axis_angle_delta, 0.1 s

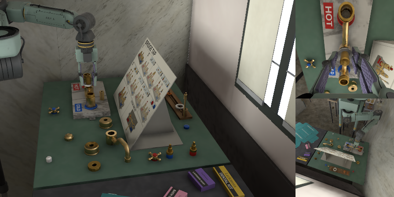R 509 203 855, 0 0 -100, 100 1 0, 37. Base. Camera 427 -1116 1456, 22 86 -46, 97 -24 2

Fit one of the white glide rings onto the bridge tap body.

position: 0.0 0.0 -0.9; rotation: 0.86 -0.45 -0.24 0.1; gripper: 3.3
base: 0.0 0.0 0.0
